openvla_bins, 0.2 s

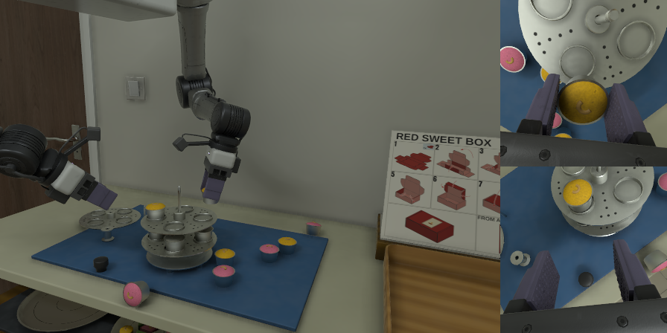R -314 61 726, 57 51 64, 66 19 -73, 58. L -94 57 819, -28 95 16, -23 -23 94, 48. Base. Camera 426, 4 -97 -23

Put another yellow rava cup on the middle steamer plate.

128 128 128 128 128 128 157 118 140 124 128 138 130 125 128 128 128
